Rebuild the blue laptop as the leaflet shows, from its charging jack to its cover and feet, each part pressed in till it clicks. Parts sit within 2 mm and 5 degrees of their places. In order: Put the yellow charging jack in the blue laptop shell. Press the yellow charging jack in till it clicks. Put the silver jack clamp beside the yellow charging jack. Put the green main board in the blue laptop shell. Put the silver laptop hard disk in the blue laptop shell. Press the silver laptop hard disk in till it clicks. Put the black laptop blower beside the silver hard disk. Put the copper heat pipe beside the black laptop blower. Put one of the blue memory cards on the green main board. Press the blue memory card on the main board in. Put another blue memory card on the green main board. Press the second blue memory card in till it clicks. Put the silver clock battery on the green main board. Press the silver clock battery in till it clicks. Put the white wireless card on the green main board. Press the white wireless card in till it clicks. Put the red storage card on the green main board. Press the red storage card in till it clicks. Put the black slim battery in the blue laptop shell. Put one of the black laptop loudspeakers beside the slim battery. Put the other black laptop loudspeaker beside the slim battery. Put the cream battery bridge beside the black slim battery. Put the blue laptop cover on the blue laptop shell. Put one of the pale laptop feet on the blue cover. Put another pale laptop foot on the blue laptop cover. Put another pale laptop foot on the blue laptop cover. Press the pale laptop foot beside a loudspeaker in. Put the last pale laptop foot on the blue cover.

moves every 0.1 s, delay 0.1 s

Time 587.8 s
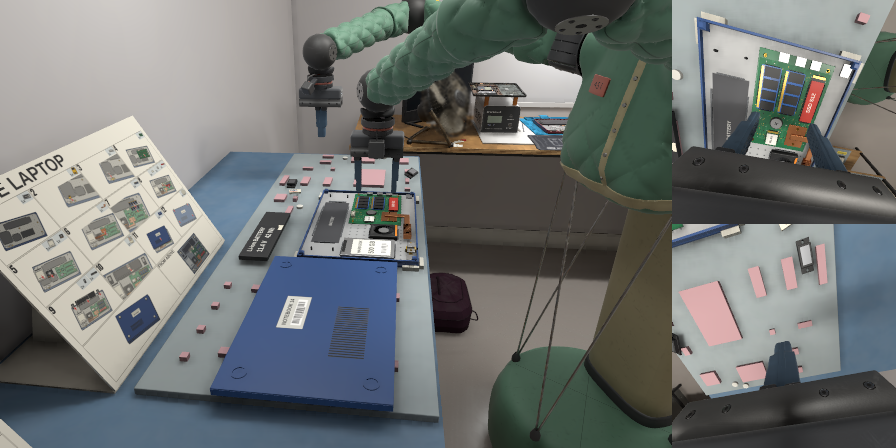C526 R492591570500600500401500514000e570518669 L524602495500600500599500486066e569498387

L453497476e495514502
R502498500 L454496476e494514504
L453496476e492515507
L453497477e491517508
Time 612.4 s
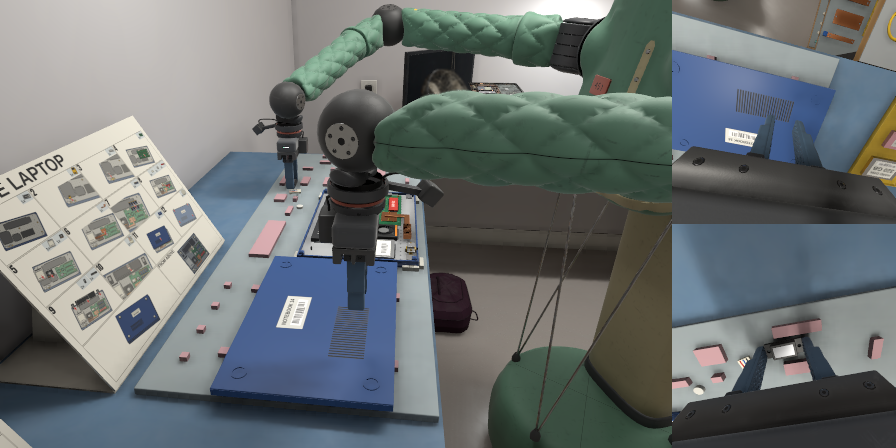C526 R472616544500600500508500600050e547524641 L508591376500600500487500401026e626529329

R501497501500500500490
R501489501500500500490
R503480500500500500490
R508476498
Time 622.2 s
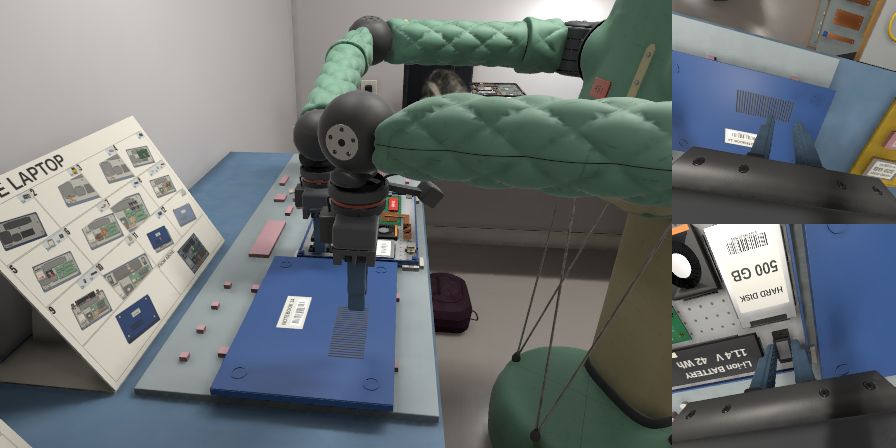C526 R494612450500600500487500401021e527529570 L508592376500600500487500401026e626529329

hold
R501502501
R501504501
R501506501
R501508501
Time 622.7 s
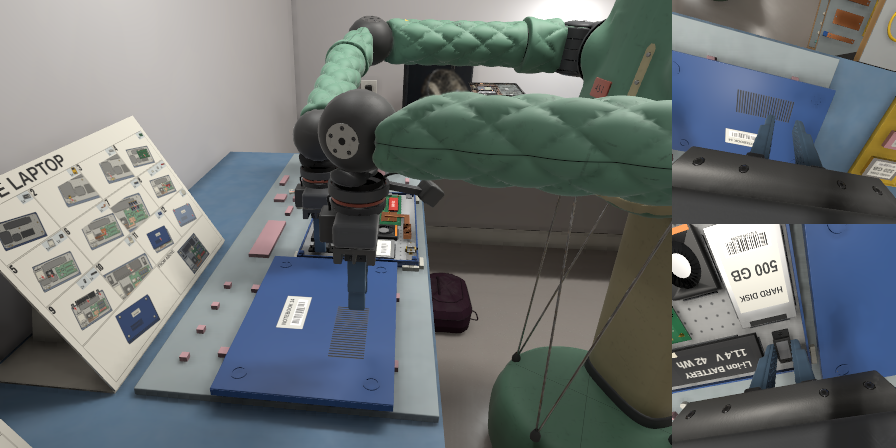C526 R494613450500600500487500401021e527529570 L508591376500600500487500401026e626529329

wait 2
R500505501
R500502501
R500500501
R500497501
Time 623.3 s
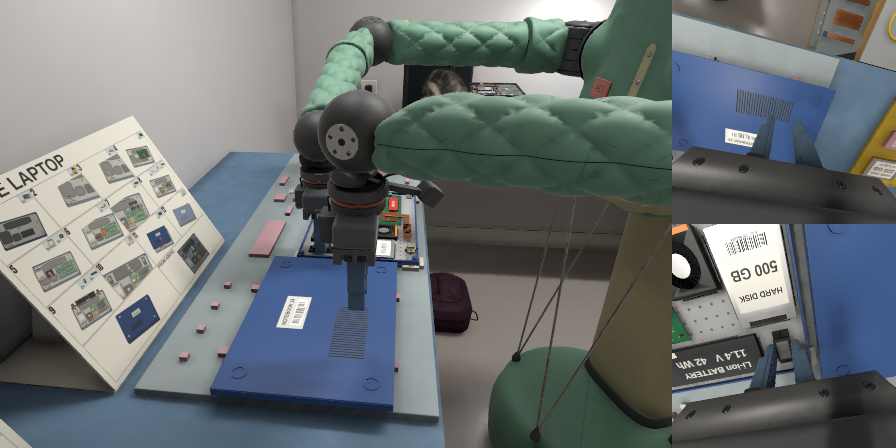C526 R494613450500600500487500401021e527529570 L508592376500600500487500401026e625530329

hold
hold
R500497501500500501510
R500497501500500500507
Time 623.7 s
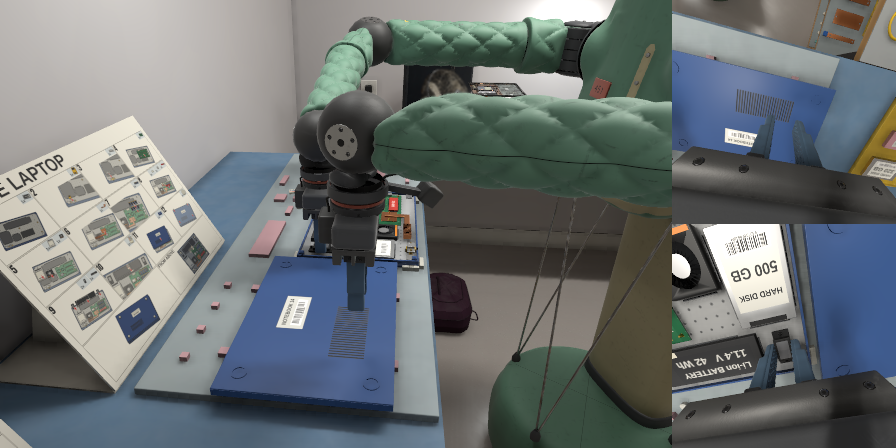C526 R494613450500600500487500401021e527529570 L508592376500600500487500401026e626529329

R500497501500500500500
hold
R502493501
R502483502
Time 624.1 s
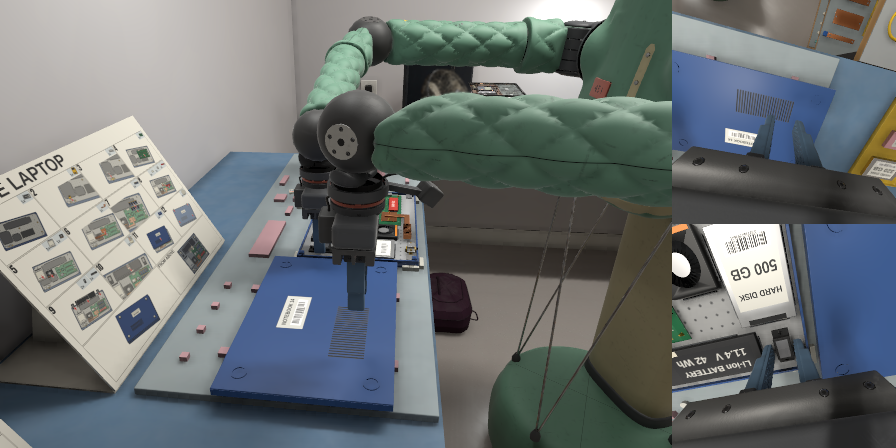C526 R494612450500600500487500401028e527529570 L508592376500600500487500401026e626529329

R500477507e501491500
R498476515500499500500
R495481526500498500500
R493491538500496500500
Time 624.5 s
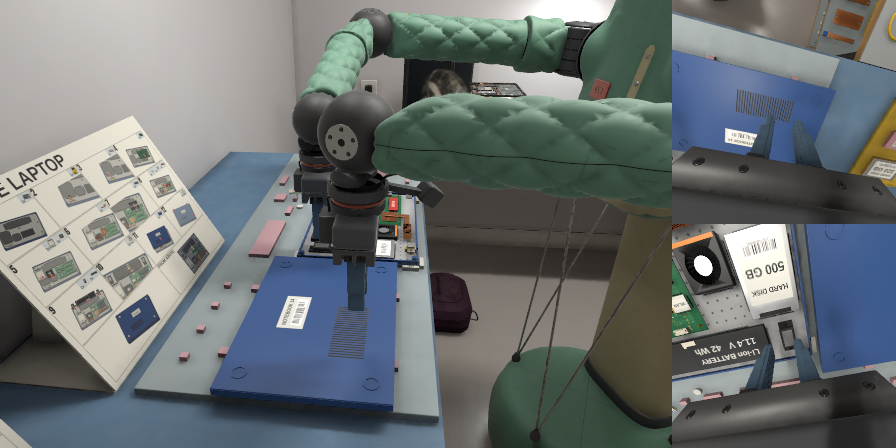C526 R494604453499600500488500401028e527524574 L508592376500600500487500401026e626530329

R492497547500496500500e502505532
R491499551500496500500e504503536
R491498551500495500500e506503537
R491499552500495499500e507506537
